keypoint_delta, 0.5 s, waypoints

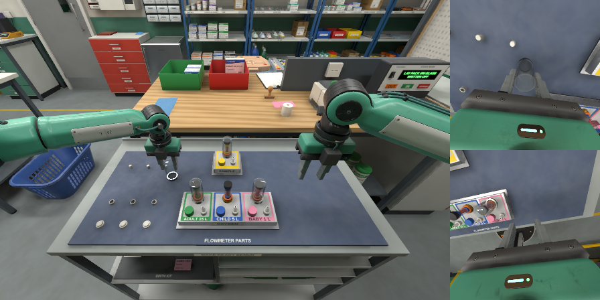R 232 366 317, -1 100 -2, 100 1 -1, 42. L -213 495 469, 0 100 0, 100 0 -1, 40. Base. Head 0 41. Camera 569, 0 66 75, 100 0 0

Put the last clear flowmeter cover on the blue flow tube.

R500500500500500500500500500 L502467498494499509507500493 B500500500
